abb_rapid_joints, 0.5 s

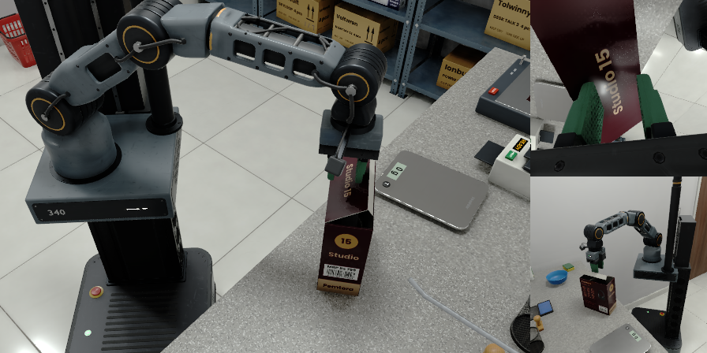R joints -65 44 52 0 83 78, 311 527 1158, 1 1 -100, -23 -97 -1, 36. Torso joints 583. Camera 937 351 1759, -72 4 -70, 6 100 0
MoveAbsJ [-64.6,44.1,52.1,-0.1,83.3,78.1], vmax, fine, tool0;
g_MoveTo 35.7;
Set_torso [582.7];

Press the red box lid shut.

MoveAbsJ [-64.9,46.9,52.1,-0.3,80.6,78.4], vmax, fine, tool0;
